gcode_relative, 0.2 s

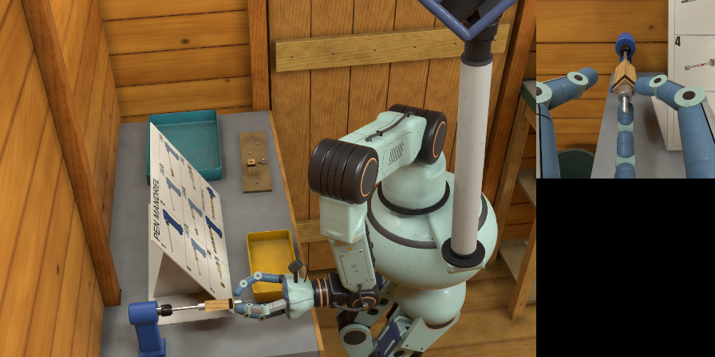R 395 252 125, 100 1 -1, 1 -86 -51, 36, tips 0 -40 147, 17 10 146, -17 9 146. Base. Camera 406 1198 1219, -6 -77 -63, -99 10 -3

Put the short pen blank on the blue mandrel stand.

G91 G1 X-5.3 Y0.0 Z0.0 A0.0 B0.0 C0.0 S35.7
